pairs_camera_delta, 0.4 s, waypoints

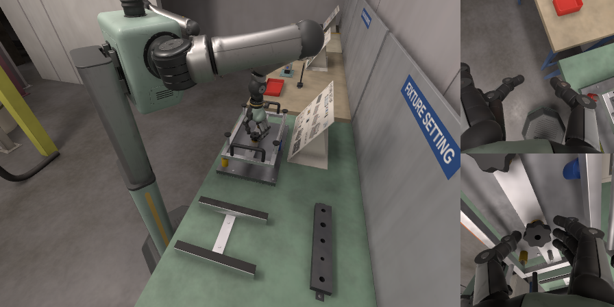R 119 -93 1067, 3 78 62, 80 36 -49, 53, tips 0 -36 145, 23 35 147, 0 35 147, -23 34 146. L -79 -479 1358, 41 32 86, 76 40 -51, 44, tips 0 31 145, 23 -102 129, 0 -30 147, -23 -100 132. Base. Camera 772, -2 -75 -66

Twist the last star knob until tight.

R: position x=+0 y=+0 z=-1 rotation rx=-1.0 ry=-36.3 rz=-31.0 grip=-18 thumb thumb_x=+0 thumb_y=+10 thumb_z=+0 index index_x=+0 index_y=-11 index_z=+0 middle middle_x=+0 middle_y=-11 middle_z=+0 ring ring_x=+0 ring_y=-10 ring_z=+0 | L: position x=+0 y=+0 z=+0 thumb thumb_x=+0 thumb_y=+0 thumb_z=+0 index index_x=+0 index_y=+0 index_z=+0 middle middle_x=+0 middle_y=+0 middle_z=+0 ring ring_x=+0 ring_y=-4 ring_z=-4 | base forward=+0 left=+0 turn_left=+0.0
